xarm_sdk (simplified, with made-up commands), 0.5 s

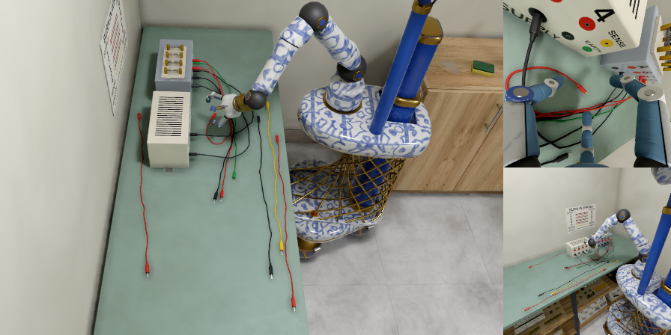R 554 141 94, 57 -45 -69, -14 -88 46, 77, tips 0 -46 146, 41 23 147, -40 23 147. Base. Camera 438 1528 1397, -2 -65 -76, -100 -6 7
arm.set_servo_cartesian([553.7, 140.7, 94.4, 146.6, -34.0, 11.3])
arm.set_gripper_position(461)
arm.move_thumb(0.0, -46.4, 146.3)
arm.move_index(40.7, 22.9, 146.9)
arm.move_middle(-40.3, 23.1, 146.7)
base.move(0.0, 0.0, 0.0)

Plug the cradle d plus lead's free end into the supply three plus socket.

arm.set_servo_cartesian([552.0, 105.0, 71.9, 144.2, -31.3, -4.0])
arm.set_gripper_position(458)
arm.move_index(40.2, 22.8, 146.7)
arm.move_middle(-39.8, 22.8, 146.4)
base.move(0.1, 0.0, 0.0)
